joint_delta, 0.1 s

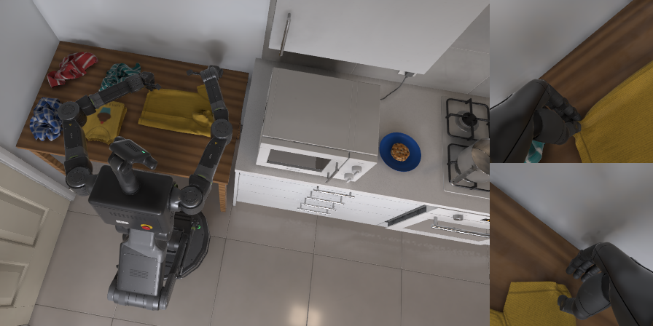R joints 95 14 -87 39 69 -56 30, 767 -159 816, -2 0 -100, 100 1 -2, 36, tips 15 21 124, 21 72 125, 4 72 126, -13 73 122, -27 74 109. L joints 93 31 -86 81 54 -67 56, 666 140 815, 0 0 -100, -100 0 0, 0, tips 15 -38 125, 21 -51 126, 5 -50 126, -13 -47 122, -28 -49 109. Torso joints 180. Base. Camera -246 -421 2441, 34 1 -94, 16 -99 5

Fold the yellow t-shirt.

R498515497526493499514499t500500500i500500500m499500500r500500500l500500500 L500500500500500500500501t505461479i497524488m500512493r500500500l500499500 B500500500
